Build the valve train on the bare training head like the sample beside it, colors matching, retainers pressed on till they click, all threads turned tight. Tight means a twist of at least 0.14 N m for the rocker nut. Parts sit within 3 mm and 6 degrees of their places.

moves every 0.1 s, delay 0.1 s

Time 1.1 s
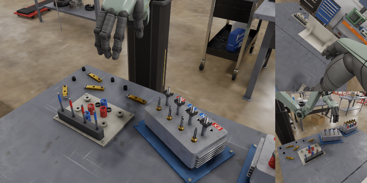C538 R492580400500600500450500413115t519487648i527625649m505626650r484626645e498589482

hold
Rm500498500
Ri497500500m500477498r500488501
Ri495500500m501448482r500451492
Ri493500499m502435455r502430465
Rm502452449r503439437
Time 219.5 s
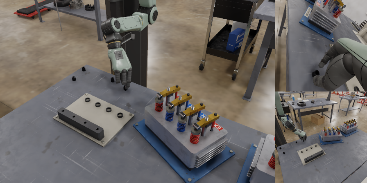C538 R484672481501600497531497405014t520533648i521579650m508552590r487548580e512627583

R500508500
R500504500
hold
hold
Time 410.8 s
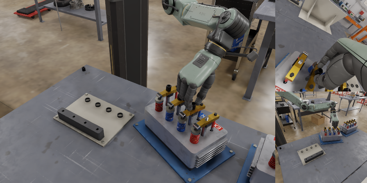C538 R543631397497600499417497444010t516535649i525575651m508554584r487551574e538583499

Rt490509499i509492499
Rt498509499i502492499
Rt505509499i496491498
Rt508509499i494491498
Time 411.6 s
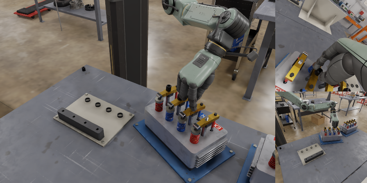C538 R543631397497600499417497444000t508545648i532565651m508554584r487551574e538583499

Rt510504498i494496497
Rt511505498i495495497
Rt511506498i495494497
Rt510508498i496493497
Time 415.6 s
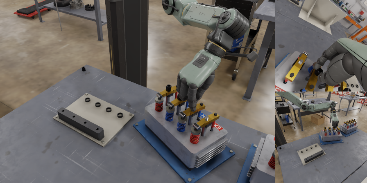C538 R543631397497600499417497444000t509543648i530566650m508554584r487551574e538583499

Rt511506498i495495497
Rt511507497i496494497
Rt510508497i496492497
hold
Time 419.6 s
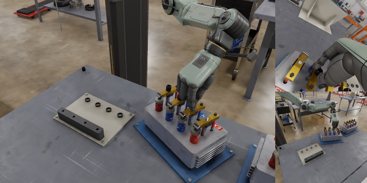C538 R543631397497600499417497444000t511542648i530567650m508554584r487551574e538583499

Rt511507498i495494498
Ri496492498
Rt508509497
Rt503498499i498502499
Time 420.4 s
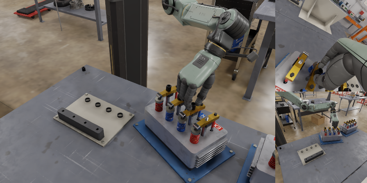C538 R543631397497600499417497444010t519535648i522574650m508554584r487551574e538583499

Rt486508500i513493500
Rt491509500i509492500
Rt498509500i502492499
Rt505509499i496491498
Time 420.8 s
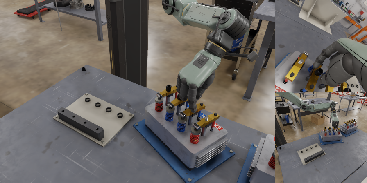C538 R543631397497600499417497444000t505543648i536568650m508554584r487551574e538583499

Rt508508499i494491498
Rt508505500i496495499
Rt508504500i497496499
Rt509504499i497496498
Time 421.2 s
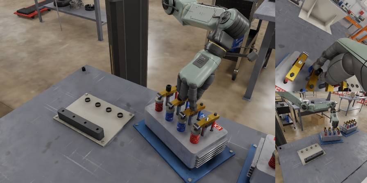C538 R543631397497600499417497444000t508545648i532564650m508554584r487551574e538583499

Rt510504499i496496498
Rt511505498i495496497
Rt511505498i494495497
Rt511506497i495494497
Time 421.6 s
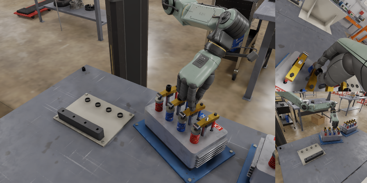C538 R543631397497600499417497444000t512542648i528568650m508554584r487551574e538583499

Rt510508497i495493497
hold
Rt504499500i498501500
Rt502496500i499504500
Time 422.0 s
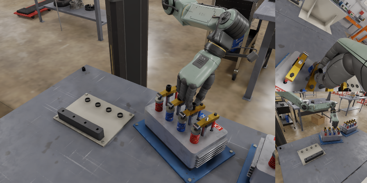C538 R543631397497600499417497444004t519540648i521571650m508554584r487551574e538583499

Rt501495500i500504500
Rt496497500i504502500
R500500500t490501500i510499500
Rt485506500i513495500
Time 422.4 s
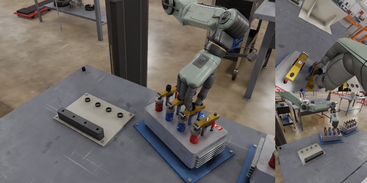C538 R543631397497600499417497444010t519535648i523575650m508554584r487551574e538583499

Rt487508500i511493500
Rt495509499i505492499
Rt503509499i499491498
Rt508509499i495490498
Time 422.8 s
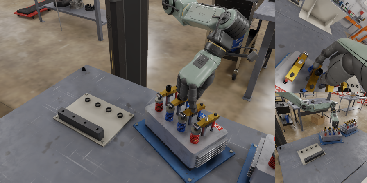C538 R543631397497600499417497444000t505544648i536567650m508554584r487551574e538583499

Rt509505500i495494498
Ri496496499
Rt508504499i496496498
Rt509505499i496496498
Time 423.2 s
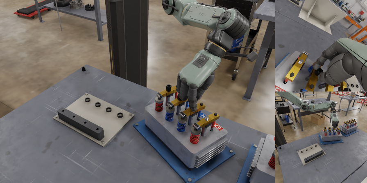C538 R543631397497600499417497444000t508544648i532565650m508554584r487551574e538583499

Rt509505498i495496497
Rt511505498i495495497
Rt511506498i495494497
Rt511507498i495493498
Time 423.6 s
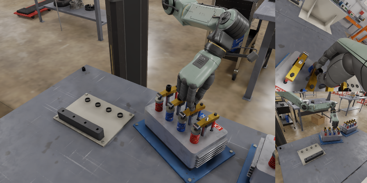C538 R543631397497600499417497444001t513541648i527569650m508554584r487551574e538583499

hold
Rt505500500i497501500
Rt503497499i499503499
Rt501495499i499504499
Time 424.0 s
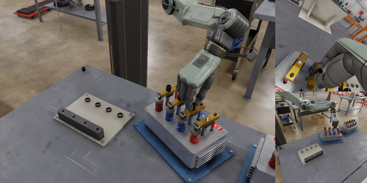C538 R543631397497600499417497444005t519539649i521572651m508554584r487551574e538583499

Rt498496500i502503500
Rt492499500i507501500
R500500500t487504500i512496500
Rt487508500i513493500
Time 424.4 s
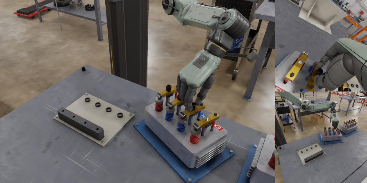C538 R543631397497600499417497444010t516535648i526574650m508554584r487551574e538583499

Rt492509500i508492500
Rt500509500i501492499
Rt506509499i496491498
Rt508509499i494491498
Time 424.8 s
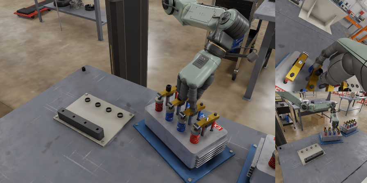C538 R543631397497600499417497444000t506544648i535565650m508554584r487551574e538583499

Rt508505500i496495499
Rt508504499i496496498
Rt509504499i496496498
Rt509505498i495496497
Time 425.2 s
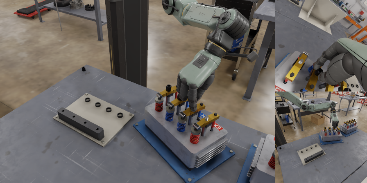C538 R543631397497600499417497444000t509544649i532565650m508554584r487551574e538583499

Rt510505498i495496497
Rt511506498i495495497
Rt511507498i496494498
Rt510508498i496493498
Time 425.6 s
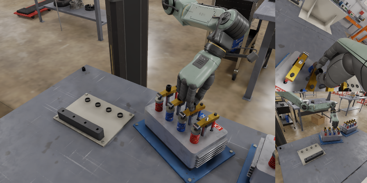C538 R543632397497600499417497444002t514540648i526569650m508554584r487551574e538583499

hold
Rt503498499i498501499
Rt502495499i499504499
Rt500496500i500504500
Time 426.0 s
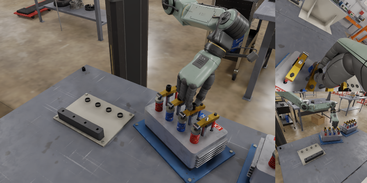C538 R543632397497600499417497444005t520538648i521572650m508554584r487551574e538583499

Rt495498500i505502500
Rt489502500i511498500
Rt485507500i513494500
Rt489509500i510492500
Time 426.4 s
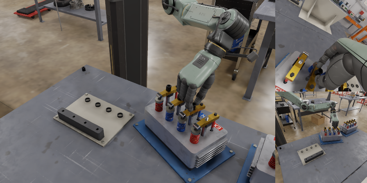C538 R543631397497600499417497444008t513536648i529573650m508554584r487551574e538583499

Rt496509500i503492500
Rt504509499i497491498
Rt508509499i495491497
Rt509505499i496494498
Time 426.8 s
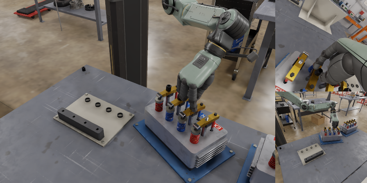C538 R543632397497600499417497444000t506546648i534564650m508554584r487551574e538583499

Ri496496499
Rt508504499i496496498
Rt509504499i496496498
Rt510505498i495496497
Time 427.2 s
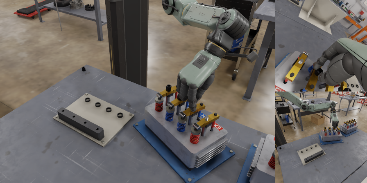C538 R543631397497600499417497444000t509544648i531566650m508554584r487551574e538583499

Rt511505498i495495497
Rt511506498i494494497
Rt511507498
Ri497492498
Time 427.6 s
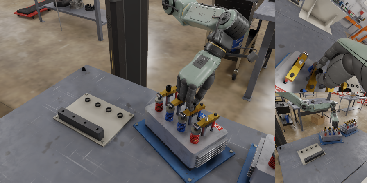C538 R543632397497600499417497444003t515540648i524570650m508554584r487551574e538583499

Rt504500500i498501500
Rt502497500i499503500
Rt501496499i500504499
Rt497497499i503503499
